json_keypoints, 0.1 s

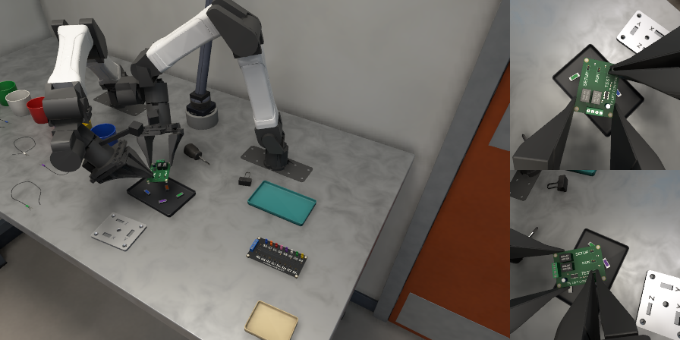R 344 107 939, -33 48 -82, 84 55 -2, 4. L 292 97 930, 39 33 -86, 55 -83 -6, 49. Camera 800 672 1549, -65 -38 -66, -52 86 1
{"right": {"points": [383.3, 49.6, 1036.6, 333.8, 100.2, 938.9, 354.1, 113.5, 938.6]}, "left": {"points": [244.8, 57.3, 1032.8, 311.1, 67.9, 927.5, 273.0, 125.3, 931.9]}}

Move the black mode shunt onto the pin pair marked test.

{"right": {"points": [382.2, 48.6, 1036.9, 335.8, 100.6, 938.8, 352.5, 111.5, 938.7]}, "left": {"points": [244.9, 57.0, 1032.7, 308.7, 71.3, 927.8, 276.2, 120.4, 931.4]}}
